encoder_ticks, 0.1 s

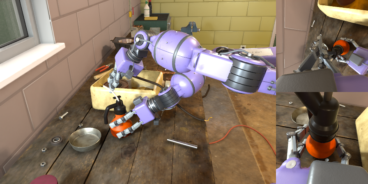R joints 116 26 -92 59 -142 44 -93, 878 127 42, 83 16 -53, 13 -99 -10, 95. L joints 128 47 -85 49 88 -60 -24, 905 110 222, 63 -9 -77, -68 -55 -49, 0. Torso joints 412. Camera 566 923 622, 24 -86 -45, -97 -25 -3
3365,2345,1001,2717,432,2554,985,95,3501,2585,1084,2611,3046,1366,1771,0,412

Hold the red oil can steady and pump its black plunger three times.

3370,2326,1003,2669,457,2534,953,87,3501,2586,1084,2614,3045,1366,1772,0,412
